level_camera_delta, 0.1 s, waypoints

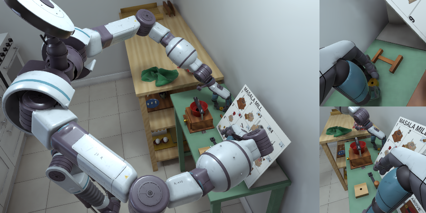R 177 919 826, -53 82 20, 36 0 93, 119, tips 21 -14 152, 30 130 154, 6 130 154. L 256 1091 1277, 0 100 0, -94 0 33, 16, tips 22 -40 152, 33 -76 154, 8 -76 154. Base. Camera 1111, -7 63 77, 99 11 0

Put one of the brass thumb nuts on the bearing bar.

R501500500t500500500i500500500m500500500 L490440490500498500486t502476492i498511496m500512494 B500500500
